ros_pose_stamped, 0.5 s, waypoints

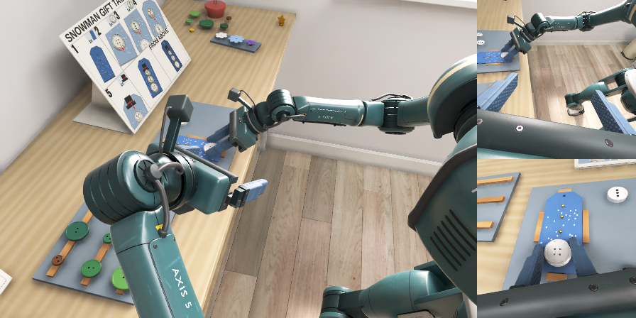R 565 -307 30, 76 20 -61, 25 -97 0, 39. L 445 21 296, -29 -78 -56, -94 35 -1, 110. Base. Camera 340 415 707, 15 -71 -69, -97 -23 3
right_pose: {position: {x: 0.5655, y: -0.3071, z: 0.0303}, orientation: {x: -0.891, y: -0.111, z: -0.436, w: 0.057}}
right_gripper: {position: 0.0386}
left_pose: {position: {x: 0.4448, y: 0.0209, z: 0.2958}, orientation: {x: 0.503, y: -0.725, z: 0.271, w: 0.385}}
left_gripper: {position: 0.1100}
base: {forward: 0.0000, left: 0.0000, turn_left: 0.000}

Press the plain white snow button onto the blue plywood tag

right_pose: {position: {x: 0.5655, y: -0.3071, z: 0.0281}, orientation: {x: -0.891, y: -0.111, z: -0.437, w: 0.056}}
right_gripper: {position: 0.0506}
left_pose: {position: {x: 0.4448, y: 0.0209, z: 0.2958}, orientation: {x: 0.503, y: -0.725, z: 0.271, w: 0.384}}
base: {forward: -0.0001, left: 0.0000, turn_left: 0.000}
